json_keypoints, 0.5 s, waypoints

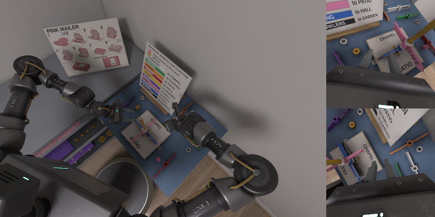R 525 -195 153, 26 33 -91, 78 -63 0, 22. L 471 26 119, 37 -61 -71, -85 -52 0, 44. Base. Camera 263 -248 961, 36 14 -92, 40 -91 2
{"right": {"points": [493.0, -233.9, 262.1, 508.5, -181.5, 153.3, 541.0, -207.6, 153.3]}, "left": {"points": [426.9, 98.9, 203.8, 443.6, 9.7, 119.1, 498.2, 42.7, 119.0]}, "base": [0.0, 0.0, 0.000]}

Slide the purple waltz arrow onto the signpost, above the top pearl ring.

{"right": {"points": [494.2, -234.0, 262.2, 508.4, -181.2, 153.4, 541.5, -206.5, 153.4]}, "left": {"points": [440.8, 141.2, 162.2, 503.9, 76.8, 76.9, 530.8, 134.7, 77.0]}, "base": [0.0, 0.0, 0.001]}
